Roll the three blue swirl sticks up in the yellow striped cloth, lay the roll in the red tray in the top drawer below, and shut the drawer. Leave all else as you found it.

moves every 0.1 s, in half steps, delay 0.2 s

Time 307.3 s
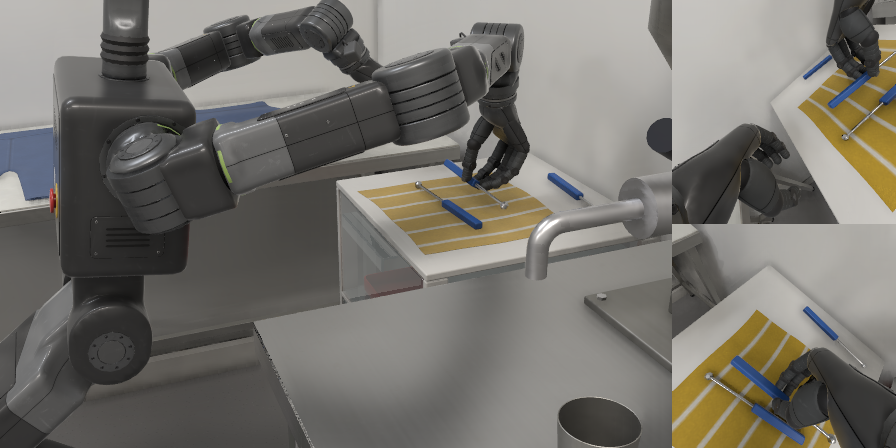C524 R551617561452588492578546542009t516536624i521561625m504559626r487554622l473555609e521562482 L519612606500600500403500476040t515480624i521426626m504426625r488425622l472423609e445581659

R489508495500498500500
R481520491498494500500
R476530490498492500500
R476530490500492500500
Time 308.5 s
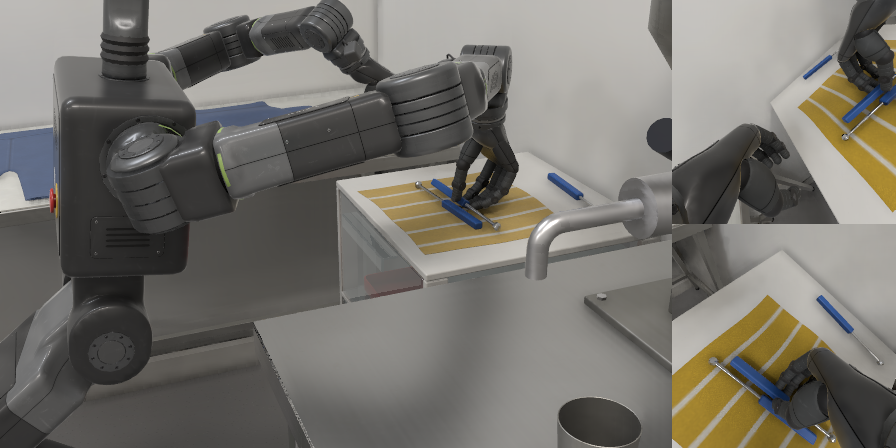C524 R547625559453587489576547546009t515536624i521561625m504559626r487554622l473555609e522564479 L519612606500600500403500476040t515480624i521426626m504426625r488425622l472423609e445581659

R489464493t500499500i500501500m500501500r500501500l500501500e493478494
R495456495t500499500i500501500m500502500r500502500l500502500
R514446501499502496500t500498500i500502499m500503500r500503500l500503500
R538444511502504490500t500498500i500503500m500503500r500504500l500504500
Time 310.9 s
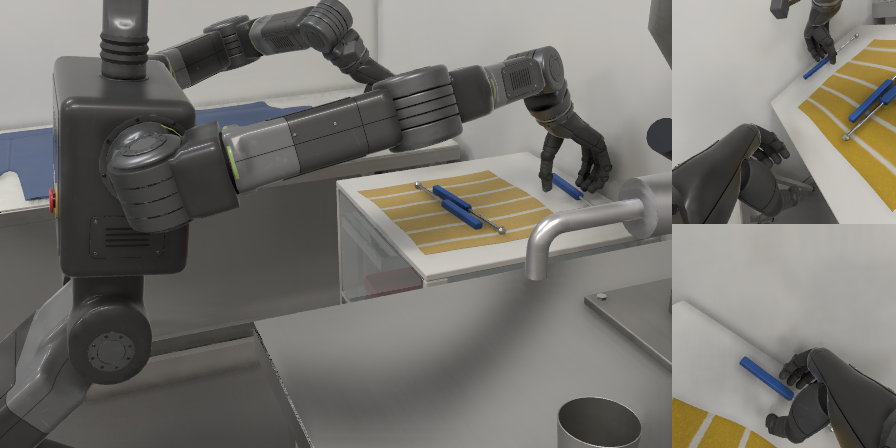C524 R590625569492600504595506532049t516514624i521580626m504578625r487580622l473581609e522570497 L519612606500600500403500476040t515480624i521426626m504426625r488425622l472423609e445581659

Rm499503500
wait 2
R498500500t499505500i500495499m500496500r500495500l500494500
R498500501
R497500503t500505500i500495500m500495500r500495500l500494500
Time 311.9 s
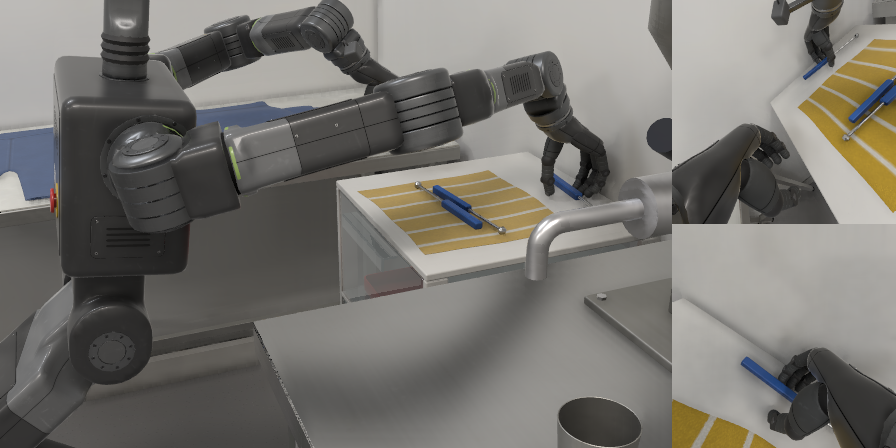C524 R590626570492600504595507532036t515521624i521573625m504572625r487572622l472573609e522570498 L519612606500600500403500476040t515480624i521426626m504426625r488425622l472423609e445581659

R497498505t500504500i500496500m500496500r500495500l500495500
R497498503t500504500i500495500m500496500r500494500l500495500
R495498503502500499500t500504500m500496500r500494500l500495500
R495498503t500504500i500495500m500496500r500494500l500495500
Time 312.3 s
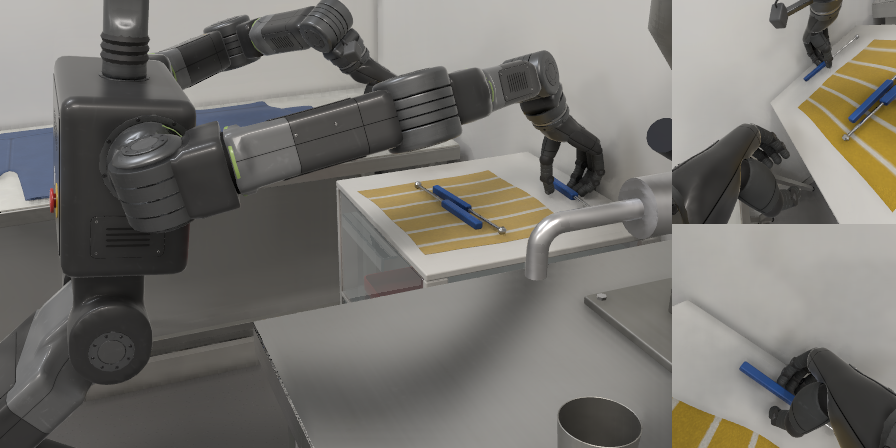C524 R590626572493600504595506532026t515525624i521568625m504567625r487566622l472566609e521570499 L519612606500600500403500476040t515480624i521426626m504426625r488425622l472423609e445581659

R496498501t500504500i500495500m500496500r500494500l500495500 L499498498
R495498503t500504500i500495500m500496500r500494500l500495500
R495498503500500498500t500505500i500495500m500496500r500494500l500495500
R497498503t500505500i500495500m500496500r500494500l500495500
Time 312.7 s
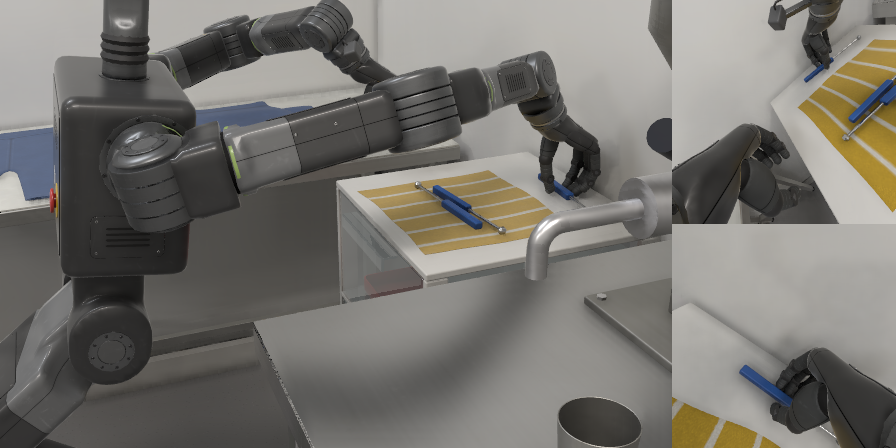C524 R589626573493600505595505532016t515530624i521561625m504562625r487558622l472560609e521570498 L519612606500600500403500476040t515480624i521426626m504426625r488425622l472423609e445581659

R497498503t499500500i499500500m500495500r500499499l500495500
R495498505t500500499m500495500
R495496503m500495500
R494482501500500498500t501509498i500495499m500500499l501501500
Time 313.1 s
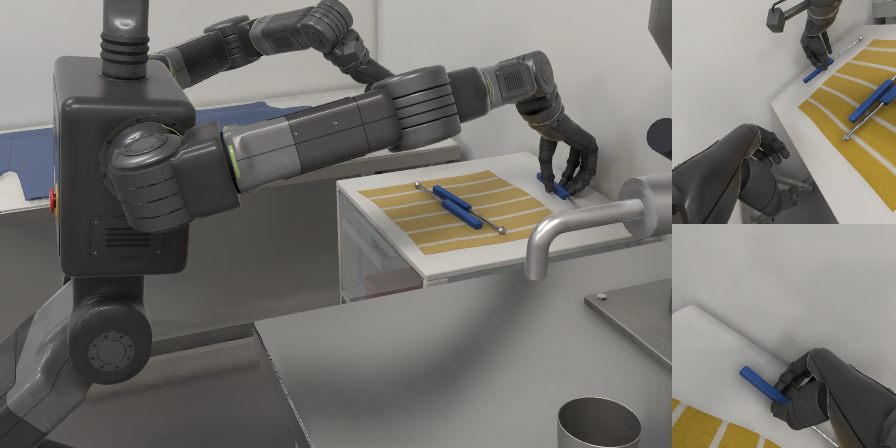C524 R589626574494600505595504532012t515531625i521559626m504556625r487554621l472553609e521570499 L519612606500600500403500476040t515480624i521426626m504426625r488425622l472423609e445581659

R490464500t501515497i500493498m501500499
R485448494t501518495i500491497m501498498r501499500
R476442490m500495498
R451454482500496500500i500490497
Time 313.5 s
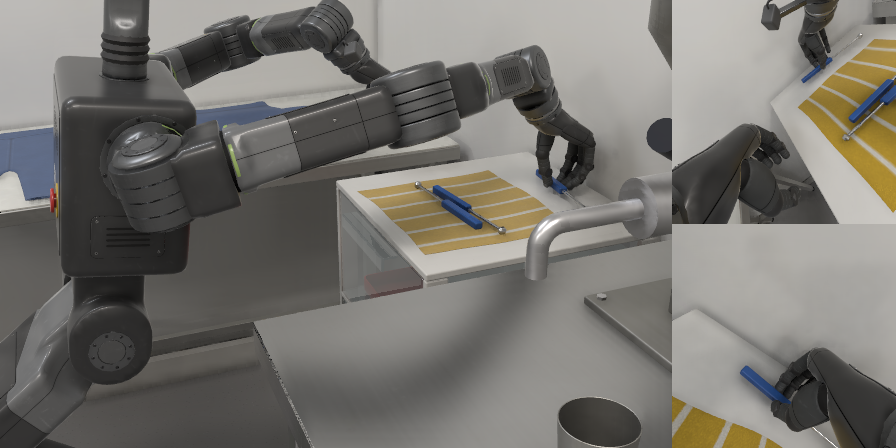C524 R587622574495600505595503532009t516533624i521559626m504557626r487555621l473554609e521567498 L519612606500600500403500476040t515480624i521426626m504426625r488425622l472423609e445581659

R424472475500494498500t500514496r500498499
R405490467500492498500e491454426
R395498465500490498500e489458427
R393504464500490498500e487466435
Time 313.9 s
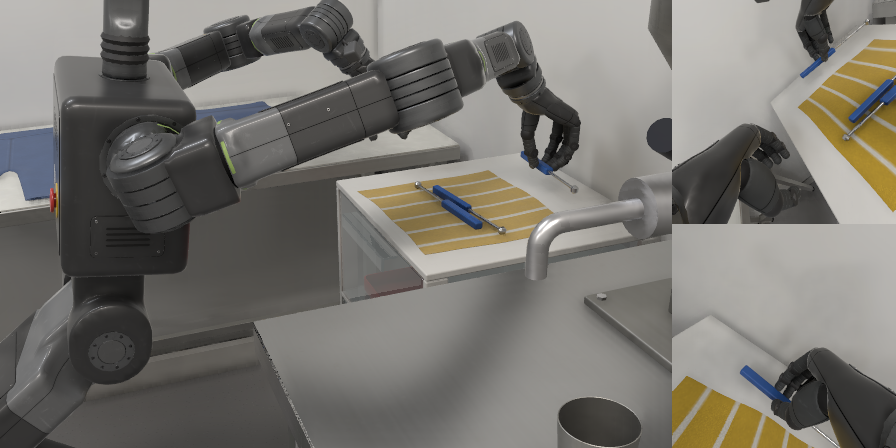C524 R576614571496600506594502534009t516533625i522558626m503557625r488555621l473554609e520557486 L519612606500600500403500476040t515480624i521426626m504426625r488425622l472423609e445581659

R399504467500492498500e487474443
R416506472500494500500e489484458
R437500481500494500500e491486471
R464502487
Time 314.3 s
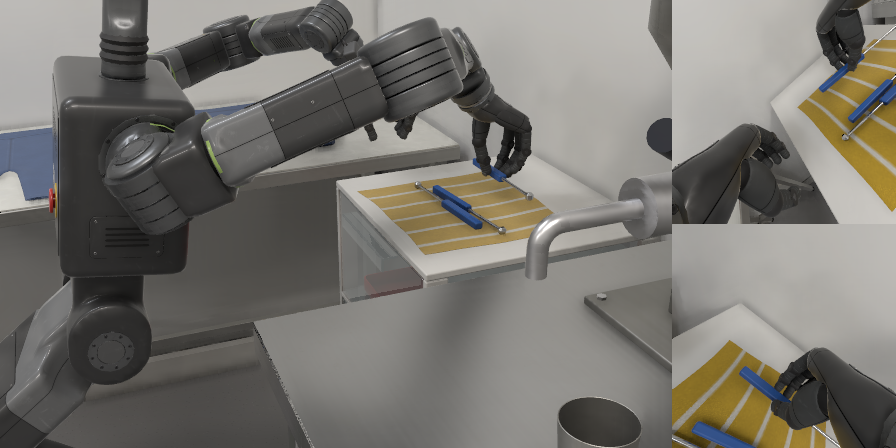C524 R555615564498600506592500540009t515533625i522558626m503556625r488554621l473554609e517551474 L519612606500600500403500476040t515480624i521426626m504426625r488425622l472423609e445581659

hold
hold
hold
R487508501503494503500
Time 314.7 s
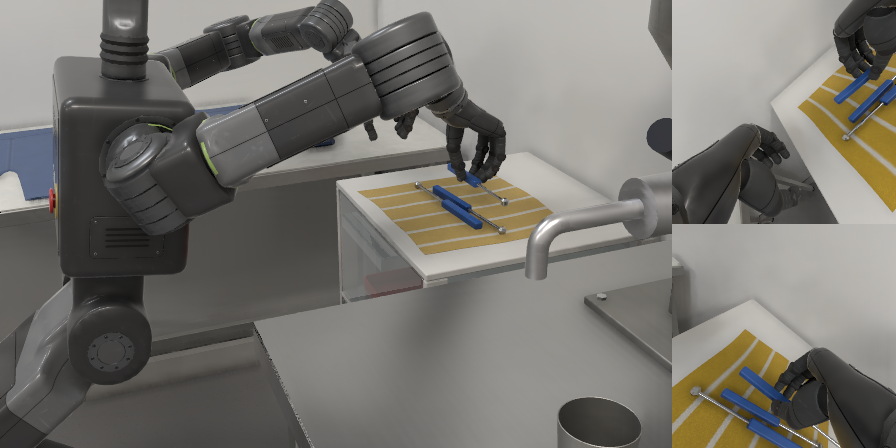C524 R549616562498600506591500542009t515533625i522558626m503556625r488554621l473554609e516550472 L519612606500600500403500476040t515480624i521426626m504426625r488425622l472423609e445581659

R475518500505490503500
R469526501507486504500
R471526501507486504500
R482522500
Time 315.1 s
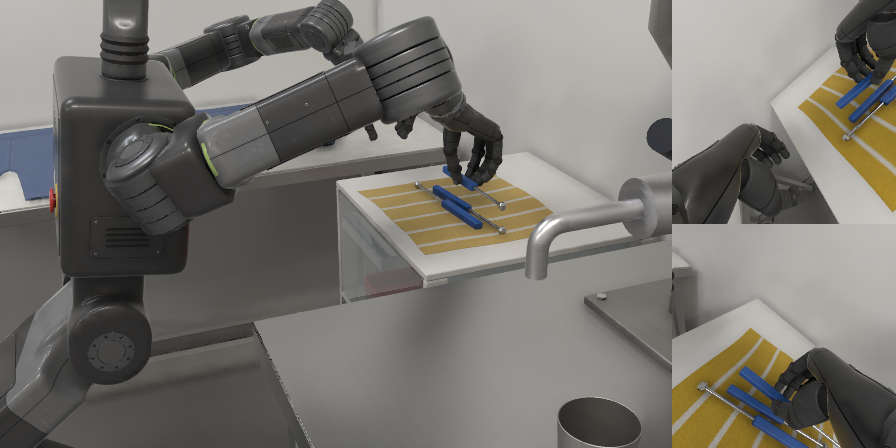C524 R546619563495600509588500547009t515533625i522558626m503556625r488554621l473554609e517553469 L519612606500600500403500476040t515480624i521426626m504426625r488425622l472423609e445581659

R492514498
hold
R498500500
hold
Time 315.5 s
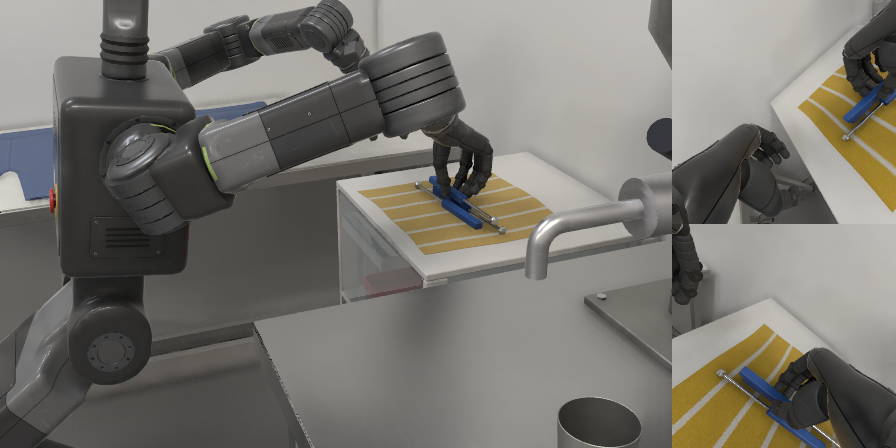C524 R543623563494599510586500550009t515533625i522558626m503556625r488554621l473554609e518555468 L519612606500600500403500476040t515480624i521426626m504426625r488425622l472423609e445581659

hold
Rt501508498i499495499m501498499r500499500
R499494498t500501500i500499500m500499500r500499500
R499490498t500499500i500501500m500501500r500501500l500501500
R499484498t500499500i500502500m500502500r500502500l500502500 L499498498
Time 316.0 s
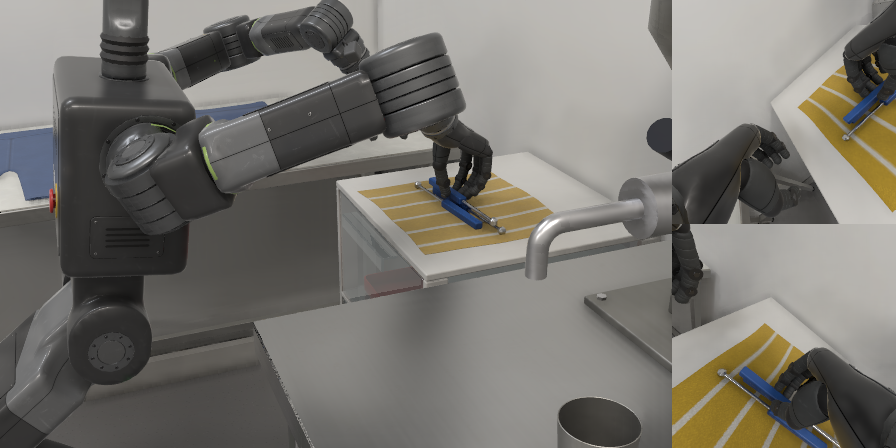C524 R543622563494599510586500550010t516532625i521559626m504557626r488554621l473554609e517555468 L519612606500600500403500476040t515480624i521426626m504426625r488425622l472423609e445581659

R496470493t500498500i500502500m500503500r500503500l500503500 L498498493
R492458482t500498500i500503500m500503500r500503500l500504500 L498502483
R481472450497502497500t500493499i500508499m500509499r500511500l500511500 L496510450
R470496419493504494500t500489499i500512499m500512499r500511500l499516500e478486439 L491518416e553498467
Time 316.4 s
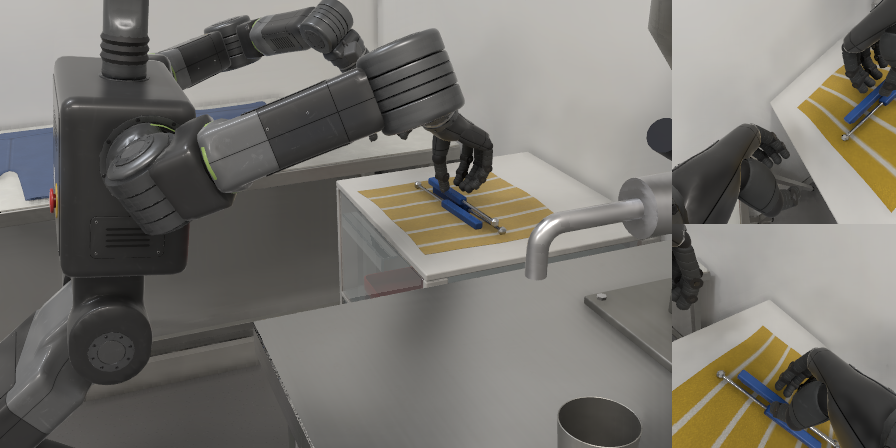C524 R543617562494599510586500550015t515530625i521561626m504560626r488557621l473557609e516553466 L519612605500600500403500476040t515480624i521426626m504426625r488425622l472423609e446581658

R466512401491504494500i500511499m500513500r500514500l501512500 L490522397502502500500e567498454
R467514399491504496500l500510500 L492522397e567500450
R466516403488506497500r500506500 L491526401500502500500e564502447
R468518412489506495500m500501500 L490528411e558508446
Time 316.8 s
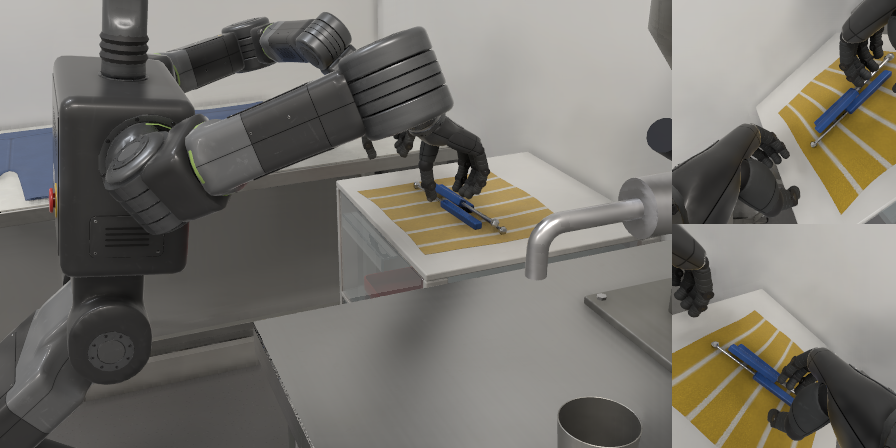C524 R537618543498600505588499548039t515519624i521574625m504574625r488573621l473573609e511551452 L518617586500600500403500476040t515480624i521426626m504426625r488425622l472423609e458581650

R475530441 L492536440e540518462
R486540472 L496544472
R496536493t500501500 L499536496
R498520501 L498520501
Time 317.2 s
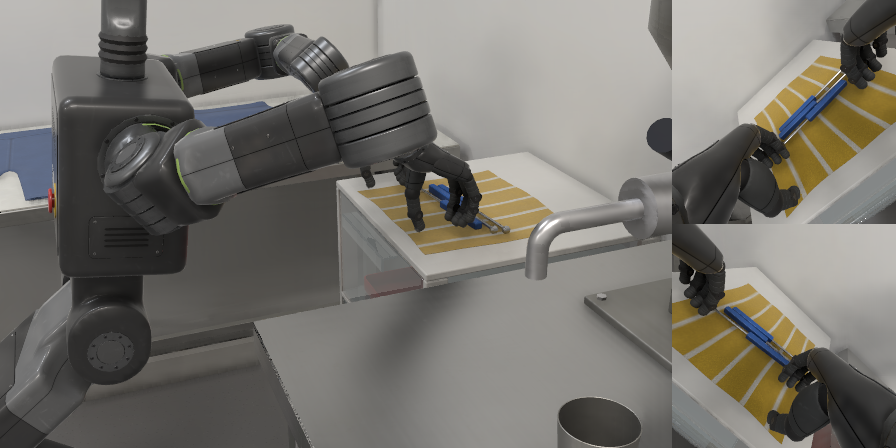C524 R532625530500600501589499546041t515519624i521574625m504575625r488575621l472576609e508555442 L517625573500600500403500477040t515480624i521426626m504426625r488425622l472423609e466584642

R498508501498500500500
L496504501
hold
hold
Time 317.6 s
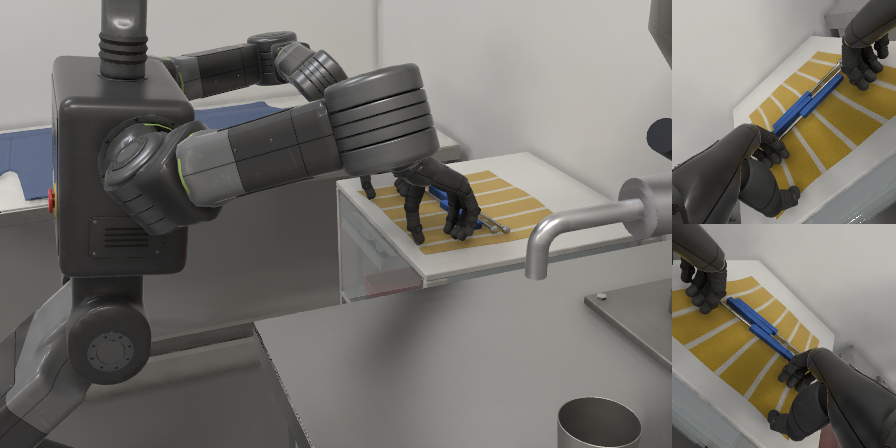C524 R532627530500600500589500546040t515520624i522574625m504575625r488575621l472576609e508556442 L517627573501600500403501477040t515480624i521426626m504426625r488425622l472423609e466585642

R500504500t500504500i500496500m500495500r500495500l500496500 L500504502t500495500i500506500m500505500r500505500l500504500
R502504500 L501506502
R504504501i500496500m500495500r500495500l500495500 L501506502i500506500m500505500r500505500l500504500
R503504503t500504500i500496500m500495500r500495500l500495500 L501506502t500496500i500506500m500505500r500505500l500505500
R503504503m500495500r500495500l500495500 L501506502i500506500m500505500r500505500
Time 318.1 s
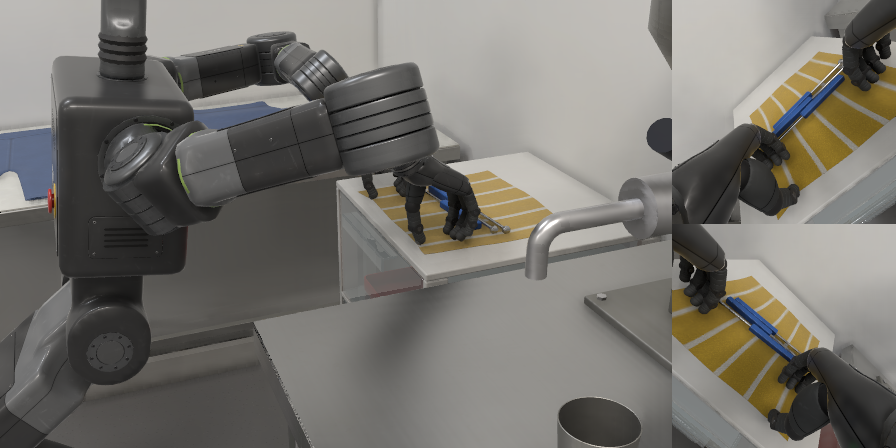C524 R533627530500600500589500546034t515521624i522571625m504571625r488570621l472573609e508556442 L517627573501600500403501477032t515477624i521429626m504430625r488430622l472427609e466586642

R504504501t500504500i499496500m500495500r500495500l500495500 L501506504t500497500i500506500m500505500r500506500l501505500
R504504501t500504500i499497500m500495500r500495500l500494500 L501506504t500497500i500507499m500505500r500506500l501506500
R504504501t500504500i500496500m500495500r500495500l500494500 L501506504t500497500i500507499m500505500r500506500l500506500
R506504501t500505500i500496500m500495500r500495500l500494500 L501506502t500496500i500506500m500505500r500506500l500506500
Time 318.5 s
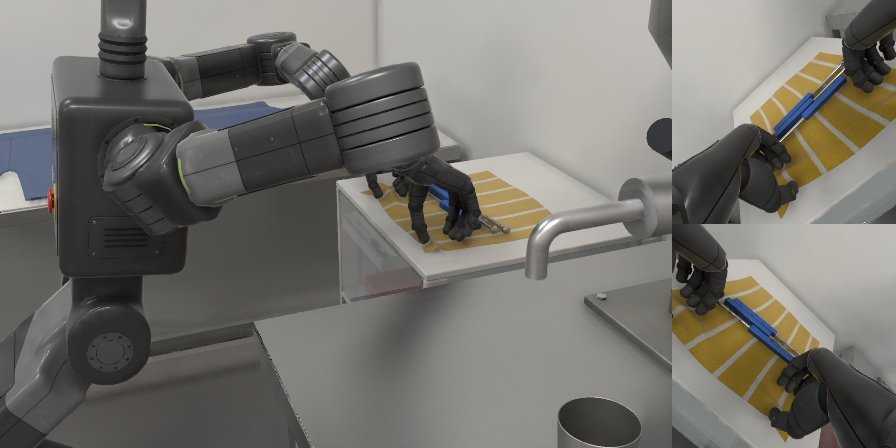C524 R534627530500600500589500546027t515523624i521567625m504565625r488564621l472566609e509556443 L518627573501600500403501477023t515473624i521435626m504436625r488436622l472432610e466586642

R505504503i500496500m500495500r500495500l501494500 L503506503i500504500m500505500r500506500l500506500
R503504503t500505500i500496500m500495500r500495500l501494500 L503506505t500496500i500505500m500505500r500506500l500506500
R504504501t501505500i500496500m500495500r500495500l500494500 L501506504t500496500i500505500m500505500r500506500l500506500
R506506501t501506500i500496500m500495500r500495500l500494500 L501506504t500495500i500505500m500505500r500506500l500506500
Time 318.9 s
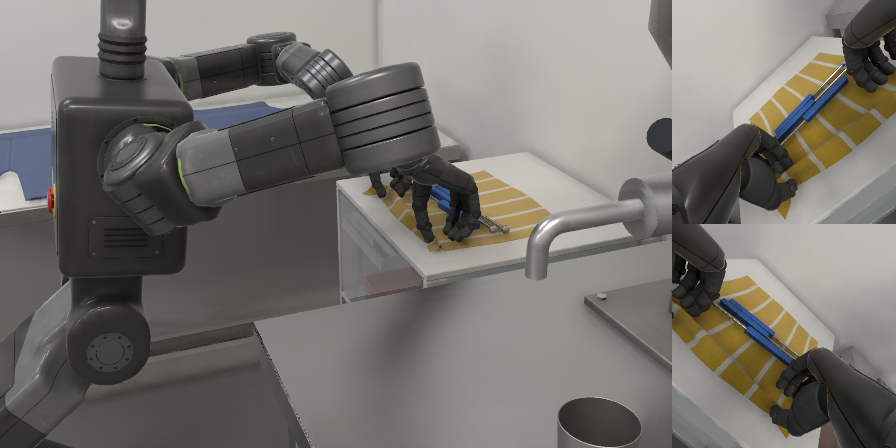C524 R535627531500600500589500546018t514527624i521562625m504558625r488558622l472558609e509556443 L519627573500600500403500477012t515470624i521442625m504443625r488444622l472441610e467586642

R506506501t501506500i500496500m500495500r500495500l500494500 L503506503t500495500i500505500m500505500r500506499l500506500
R505506503t500506500i500496500m500495500r500495500 L503506503t500495500i500505500m500505500l500506500
R505504503500500500500t500506500i500496500m500495500r500495500 L503504505t500495500i500505499m500505500r500502500
R511496505498498508500t500506500i500496500m500495500r500496500 L507500506499502506500t500494500i500504499
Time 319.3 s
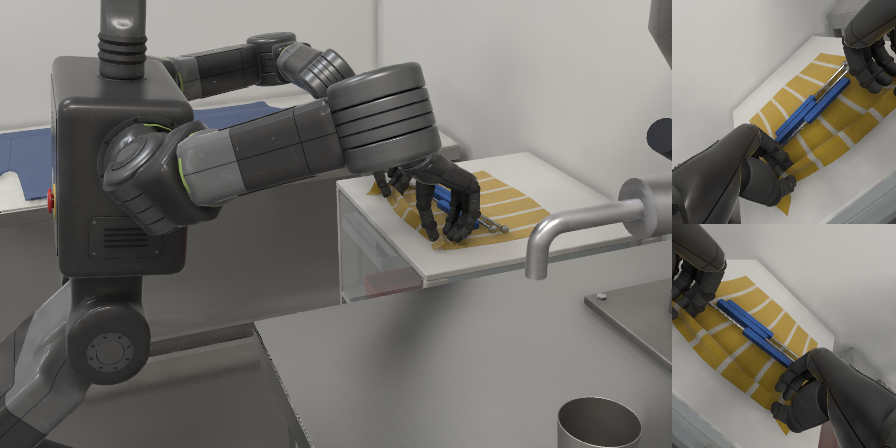C524 R536627531500600500589500546007t515532624i521557625m504552625r487551622l472551610e509556444 L520627574500600500403500477001t515465624i521448626m504450625r487452622l472448610e467586642

R517484508494498515500t500506500i500496500l500499500 L513494507497502512500t500497500i500502500m501501500
R524470512493496521500t500506500i500495500 L521484507493504521500t501486495i499508497m501504498
R525462514490496524500t500507499i500495499 L527472508489506528500t502475490i498514494m501507496
R527466515489496528500t500509499i500495499 L527472508486504534500t504468486i498517492m501510495
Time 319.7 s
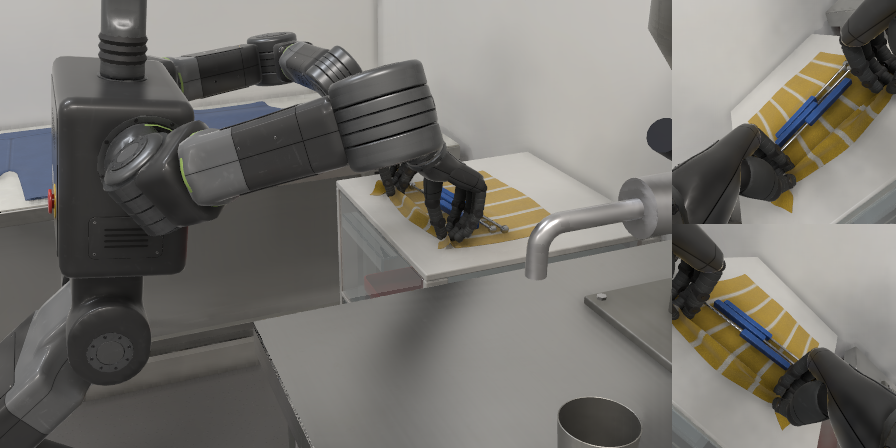C524 R538625532492600497588508547000t515537625i521552626m503548626r487547622l472549610e510554446 L522626575494600498403494478000t515464625i521450625m504451626r487453622l472451610e467585641

R531474516488498532500t501509497m501497498 L527480508485502536500
R536482515488500534500t502520492i499490496m501494496e523500557 L526488510485500536500t505468486e518492476
R537488515488500534500t503529487i498484493m501491495e525504566 L528492511488500534500
R537494517490500533500t504532485i497483493m501490495 L532496514488500532500
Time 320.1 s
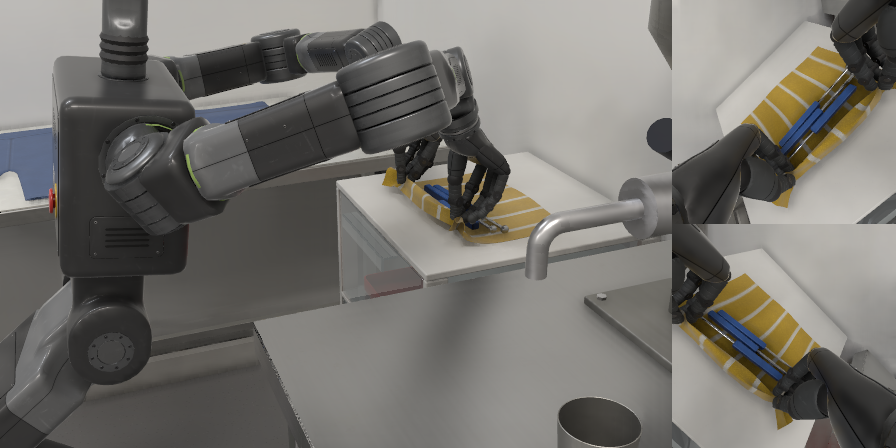C524 R544619535472595489583530547000t515539626i522551626m504549626r487547622l472549610e513553455 L527622576470595489407469482000t515463625i521450625m506452626r487453622l472451610e470583637

R537504515491500529500 L536500515489500530500
R541508516490500524500 L537502515489500528500
R543512517490500524500 L536502513490500526500
R543514517491500522500 L530502511493500521500
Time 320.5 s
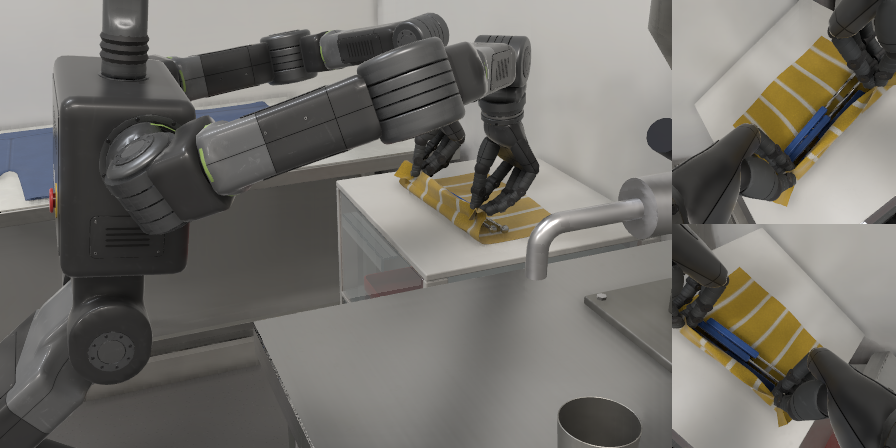C524 R552619538451585482574551544000t516542625i523549625m502547626r487547622l472549610e518557469 L534621578449584481417446486000t515463625i522450625m506452626r487453622l472451610e476583629

R539514516493500521500 L522502509494500515500
R522506509495500513500 L511500507496500507500
hold
hold
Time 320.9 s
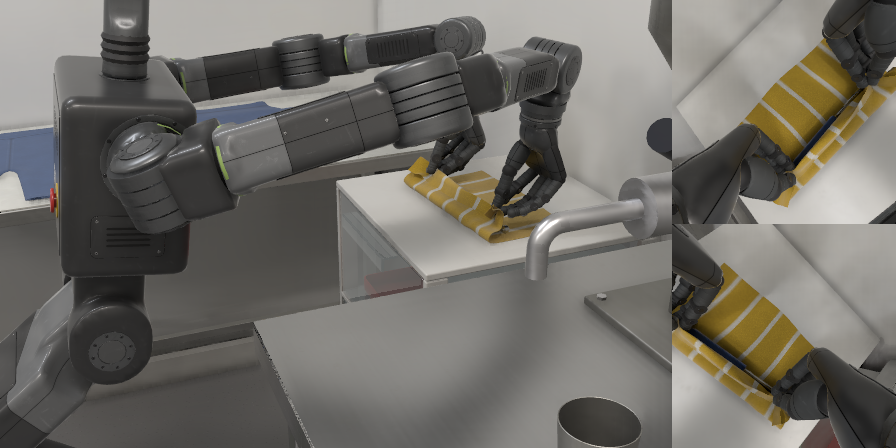C524 R560621541438575477564565540000t516542625i524549625m502546625r487547622l472549610e522564484 L540621580437575477425434489000t515463625i522450625m506452626r487453622l472451610e480583621

R496498499
hold
hold
hold
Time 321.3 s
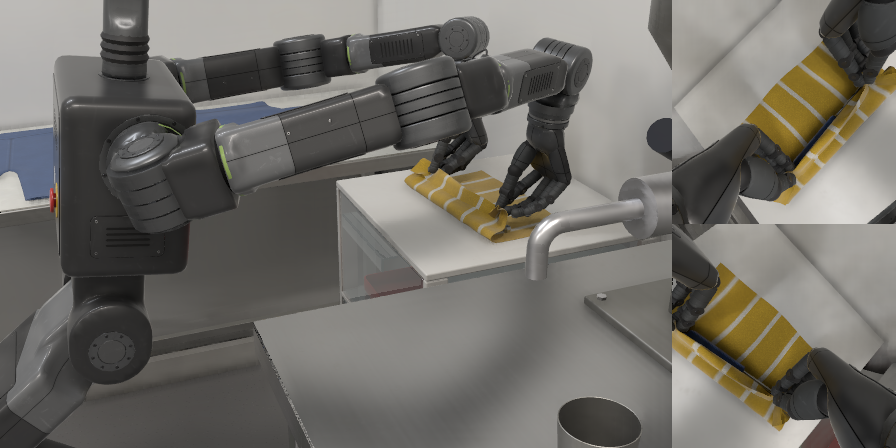C524 R560621541437575477564566540000t516542625i524549625m502546625r487547622l472549610e522564484 L540621580437575477425434490000t515463625i522450625m506452626r487453622l472451610e480583621

R498500501 L498500500
hold
R498498501
hold
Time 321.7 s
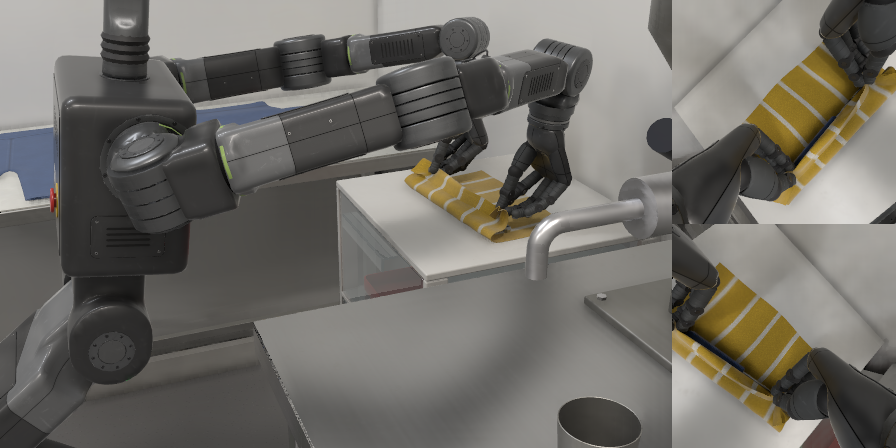C524 R560622541438575477564566540000t516542625i524549625m502546625r487547622l472549610e522564484 L540622581437575477425434490000t515463625i522450625m506452626r487453622l472451610e480583621

hold
Ri495484493
hold
Rt504522489m502495497
hold
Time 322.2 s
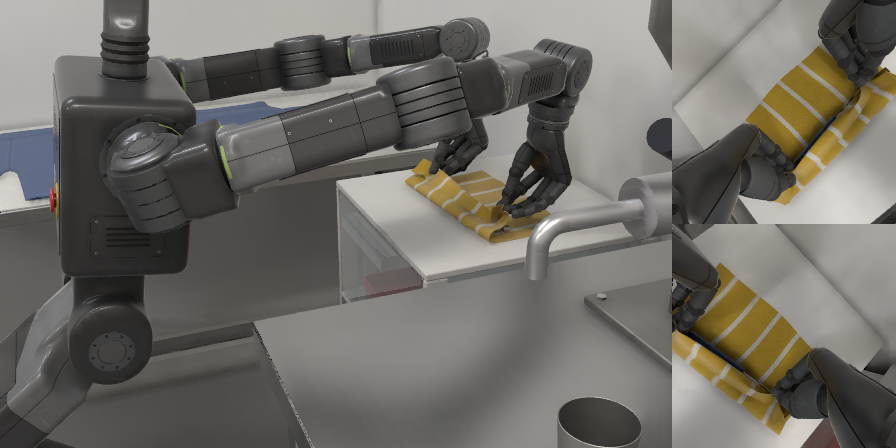C524 R560622541438575477564566540000t514549622i522549625m503544624r487547622l472549610e522564485 L540622580437575477425434490000t515463625i522450625m506452626r487453622l472451610e480583621

hold
Rt501494502i499501500m499505500r500504500l500504500
Rt500494502
hold
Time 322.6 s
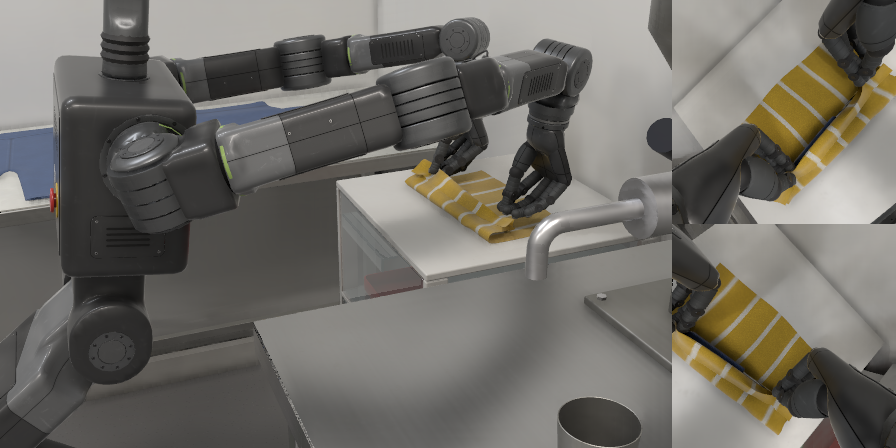C524 R560622541438575477564566540000t515549623i522549625m505545625r487547622l472549610e522564485 L540622580437575477425434490000t515463625i522450625m506452626r487453622l472451610e480583621

Rt501498501i499497499m500503501
Rt501497500i499498499m500503501
Rt500495501i500499500m499504502
Rt500494501i501500500
Rt500495500
Rt499494500
Rt499496500m499504502
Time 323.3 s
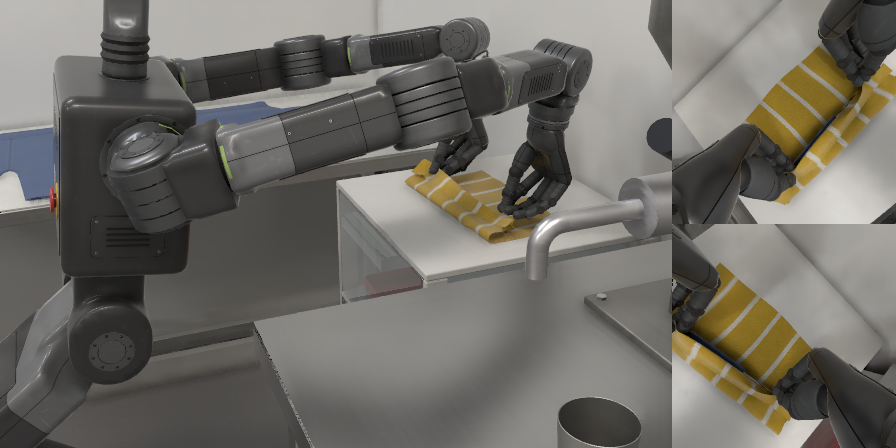C524 R560622541438575477564566540000t514548622i523552626m504547624r487551622l472553610e522564485 L540622581437575477425434490000t515463625i522450625m506452626r487453622l472451610e480583621

Rt499498500
Rt499497501i501502501m498506503r500501500l500501500 L500496500t503471487i498516493m499509495r500499500l500499500
R500494502t498488502i502508502m498512503r500508501l499507500 L501494502t501484493i499504498m498498498r499492501l499495500
R503490503t498476502i501519502m497524504r500514501l499514501 L503490503t500505499i500487501m499480502r499476503l498478501
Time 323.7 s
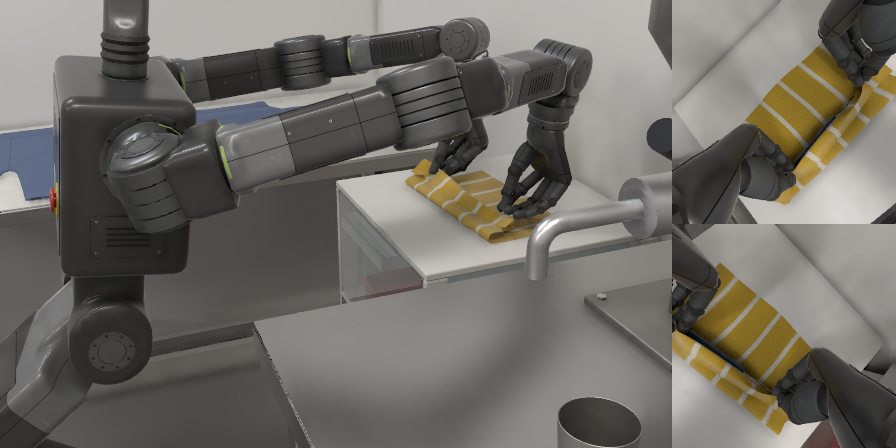C524 R560622541438575477564566540000t514547621i523551626m503547624r487551622l472553610e522564485 L540622581437575477425434489000t515463625i521450625m505452626r487453622l472451610e481583621

R507484504t499473501i501522500m498523501r498523501l501517500 L507484504t501518500i501476501m500479500r500478500l499476500
R513480505500500498500t501482501i499517500m500515500r499515499l501513500 L513480505500500498500t500522501i500479500m501480500l501484499
R522474509504500493500i498509499m501508500r500509499l501511499 L522474509504500493500t500514500m500489498r501493498l501493499
R526474510506500483500t501498501m502503499r501503499 L532474514508500483500t500504500i500496499r500495499l502495499
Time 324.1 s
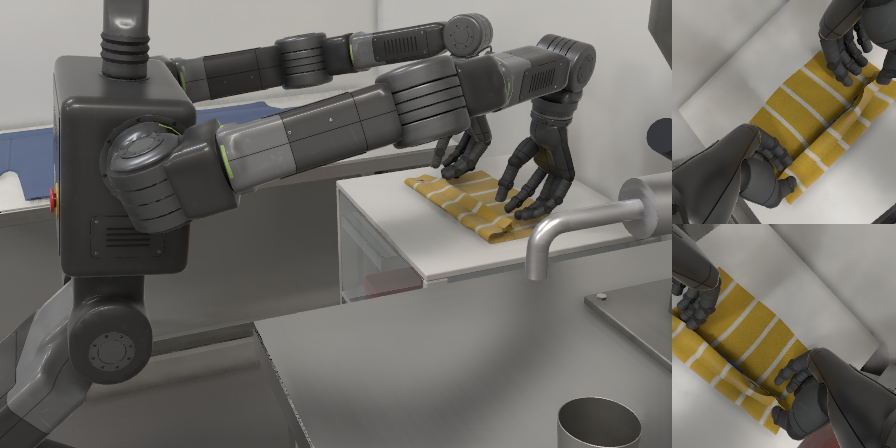C524 R563619542438575477564566540038t513520623i525573627m501573627r486572623l472570610e522564487 L542619581438575477425434489031t515477625i521429626m504431626r487430622l471428610e481581618

R525484508510502465500i498500499m502501499 L533484516514498466500
R521498505516502452500t501501500 L530500513518498453500e478498548
R516508504519502445500t501501500i499499499e488466421 L525508514519498445500e471502563
R516512504519504445500 L526512512519496445500
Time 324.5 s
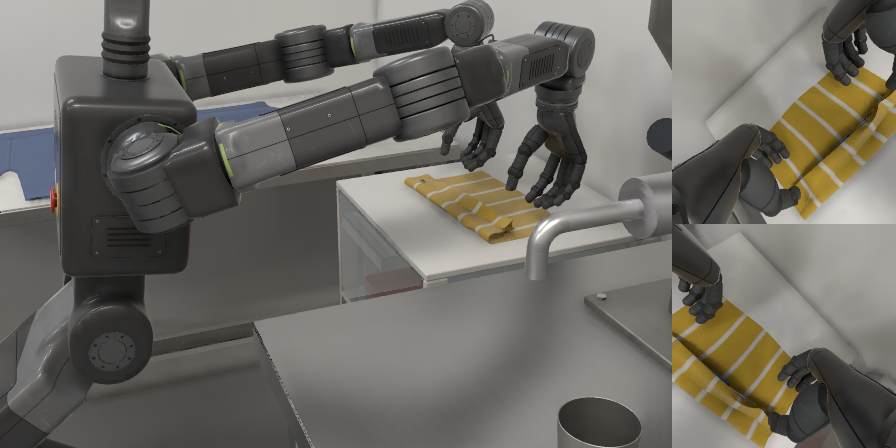C524 R569617544455588483577547543042t514518624i522575626m503575626r487575622l472577609e521560481 L550617584455588484413453484040t515481625i521426626m504425625r487425622l473423609e480578621

R514514503519504445500t501501500i499499499m501499499 L525514514519496447500
R513520505518502451500 L524520512518498453500
R507534504514500466500 L517534508513498464500
R503540503509500481500 L507542504507498479500
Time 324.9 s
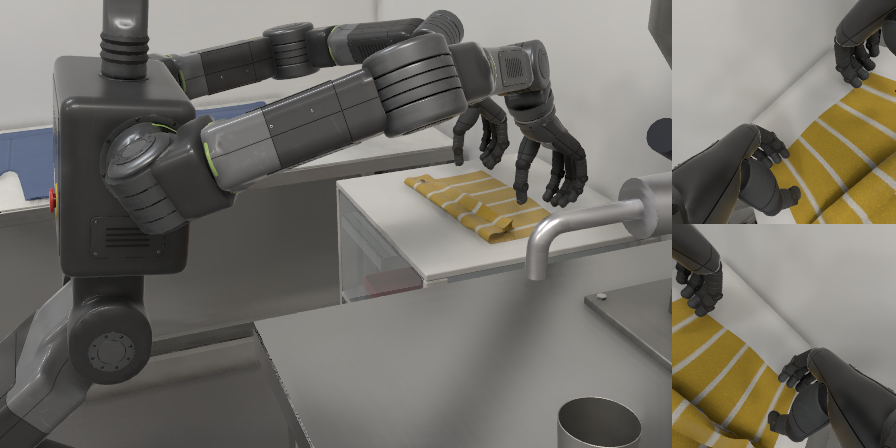C524 R574621545491600496589509546040t515519624i521574625m504575625r487575622l472577609e517555468 L557620588491600497403490478040t515481625i521425626m504425625r487425622l473423609e474580632

R500534502 L501534502
R498518501501500496500 L500518502
hold
Rt500501500r500497500l500497500 L498508501
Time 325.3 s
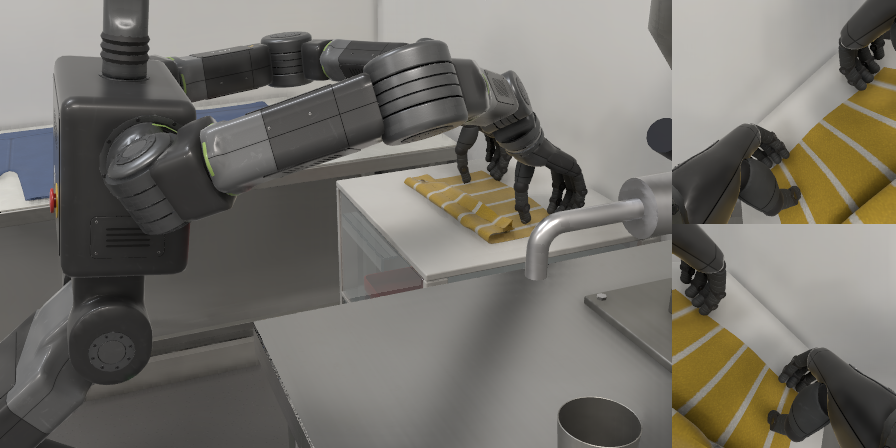C524 R575627546500600500589500546040t515519624i521574625m504574625r487575622l472577609e518556467 L559627588500600500403500477040t515481625i521426625m504425625r487425622l473423609e473584633

Rt501505500i500497500m500499500r500494500l500494500
Rt501509499i500495500m500498500l500495500
Li501500500
Rt500504500m500498500r500498500l500498500
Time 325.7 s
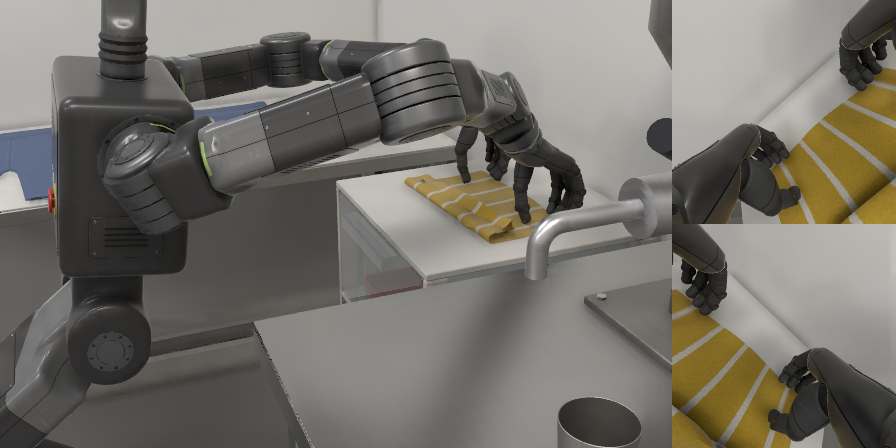C524 R575627546501600501589499546034t515523624i521572625m504573625r487570622l472572609e518556467 L559627588501600500403500477040t515481625i521426625m504425625r487425622l473423609e473584633

Ri500498500m500498500r500497500l500497500
Rt500499501l500497500
Rt500501500i500498500m500498500r500497500l500497500 Lt500497499i500502500m500502500r500503500l500503500
R497506497t501510498i500493499m500496500 L496508499t500494500i500505500m500504500r500505500l500506500
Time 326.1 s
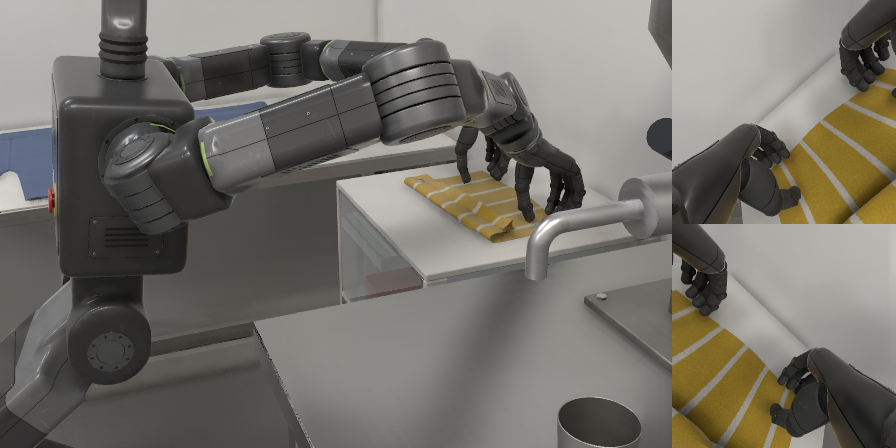C524 R575627546501600501589499546027t515528623i521569625m504571625r487567622l472569609e518556467 L559627588500600500403500477040t515481625i521426625m504425625r487425622l473423609e473584633

R495506497t502519494i500488497m500493499r500498500l500498500 L494508499t500495500m500504500
R493504496t502523492i500487496m500492498r500498500l500498500 L490508500t500496500i500504500m500504500r500505500l500505500
R493504496i500490498m500493499r500497500l500497500 L492508500t500496500i500504500m500504500r500505500l500505500
R493502496i500493499m500495500r500496500l500496500 L492508500t500496500i500504500m500504500r500505500l500505500
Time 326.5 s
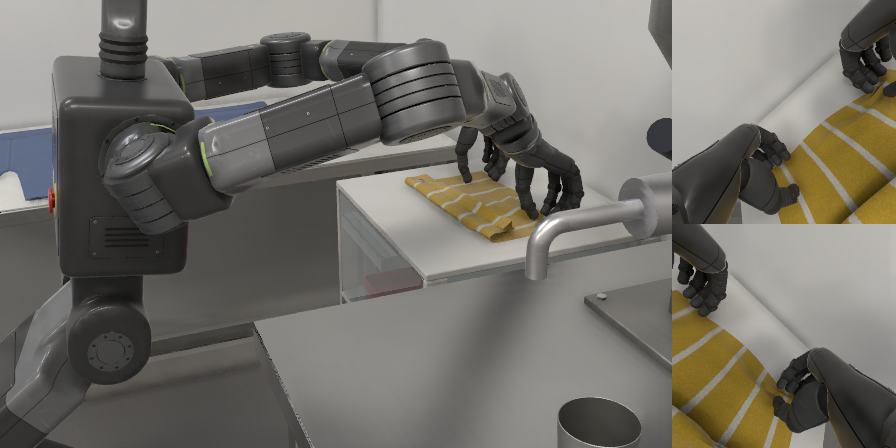C524 R574627546501600501589499546000t517546618i521558622m504562623r487564622l472566609e518556466 L558627588501600499403500477030t515476624i521431625m504430625r487431622l473430609e473584634

R493502496t501508497i500492498m500496500r500496500l500496500 L492508500i500504500m500504500r500505500l500505500
R493502496t501508497i499491497m500496499r500496500l500496500 L490508500t501496500i500504500m500504500r500505500l500504500
R495502497t501509497i499490497m500496499r500496500l501496500 Lt501496500i500504500m500504500r500505500l500504500
R493502496t501510497i499489497e504514493 L492508498t500496500i500504500m500504500r500505500l500504500
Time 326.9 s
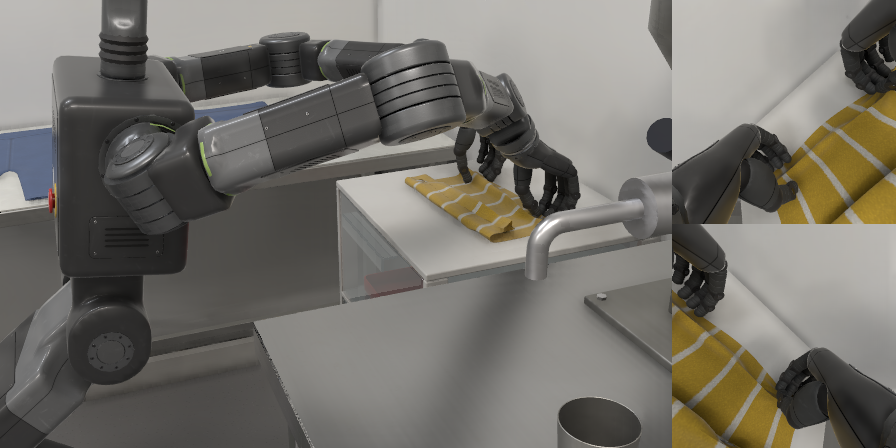C524 R573627545501600501589499546000t516548618i521558623m504557623r487559622l472561609e518556466 L557627588501600499403501477023t515473624i521435625m504435625r487437622l473436609e473584634

R493504496t502510496i500488496m500497500r500497500l500497500e504514493 L492508498t500496500i500504500m500504500r500505500l500504500
R493504496t502511495i500487496m500497500r500497500l500497500e503512495 L492508498t500496500i500504500m500504500r500505500l500504500
R493504496t502512495m500497500 L492508500t501496500i500504500m500504500r500505500l500504500
R493504496i499486495r500498500l500498500 L490508500t501496500i500504500m500504500r500505500l500504500
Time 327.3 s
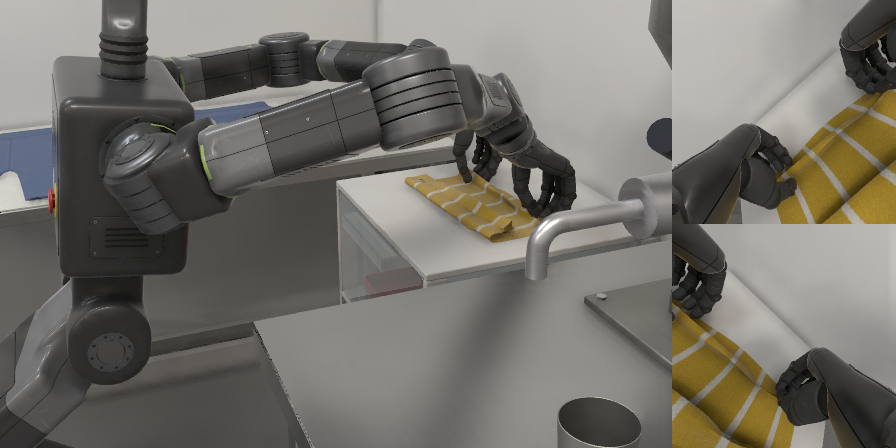C524 R572627545501600501589499546000t517548619i521558625m504554623r487555622l472557609e518558464 L557627587501600500403501477013t514469624i521440625m504440625r487444622l472441609e473584635

R493506496t502513494i499485495m500497500r500498500l500498500 Lt501496500i500504500m500504500r500505500l500505500
R493506496t502513493m500497499r500498500l500498500 L492508498t501496500i500504500m500504500r500506500l500505500
R493506496t502514493i499484494m500497499r500498500l500498500 L490506498t501496500i500504500m500504500l500505500
R493504496m501497499r500498500l500498500 L487500495502502500500t501496500i500504500m500504500l500504500
